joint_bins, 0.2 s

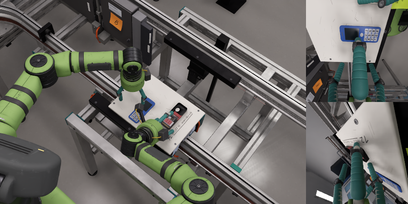R joints 77 17 -108 103 -164 80 15, 572 -17 38, 82 -1 -57, -57 0 -82, 68. L joints 81 26 -84 72 82 -89 -14, 567 139 62, 0 0 -100, -87 -50 0, 82. Torso joints 819. Camera 71 -316 1248, 39 28 -88, 64 -77 3

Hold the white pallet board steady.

128 127 127 126 128 127 128 170 128 127 128 126 128 128 127 204 128
